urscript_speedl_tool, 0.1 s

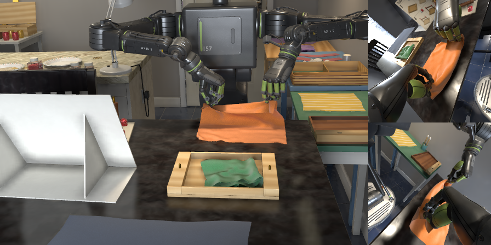R 77 490 1490, 0 100 0, 100 0 7, 0, tips 17 35 123, 24 46 124, 5 40 121, -10 43 56, -22 42 51. L 276 475 1460, 1 100 9, 69 -7 72, 0, tips 17 -58 118, 24 -64 125, 4 -33 117, -10 -43 56, -22 -42 51. Base. Camera 1482, -2 35 94, 100 4 0

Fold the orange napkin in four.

speedl(in_tool([0.029, 0.013, 0.011, -0.03, 0.12, 0.02]), a=5) # right
rq_move(255) # right
set_thumb([0.000, 0.000, 0.000]) # right
set_index([0.000, 0.000, 0.000]) # right
set_middle([0.000, 0.000, 0.000]) # right
set_ring([0.000, 0.000, 0.000]) # right
set_little([0.000, 0.000, 0.000]) # right
speedl(in_tool([0.019, 0.031, 0.040, -0.12, 0.11, 0.14]), a=5) # left
rq_move(255) # left
set_thumb([0.000, 0.000, 0.000]) # left
set_index([0.000, 0.000, 0.000]) # left
set_middle([0.000, 0.000, 0.000]) # left
set_ring([0.000, 0.000, 0.000]) # left
set_little([0.000, 0.000, 0.000]) # left
set_base([0.000, 0.000, 0.00])
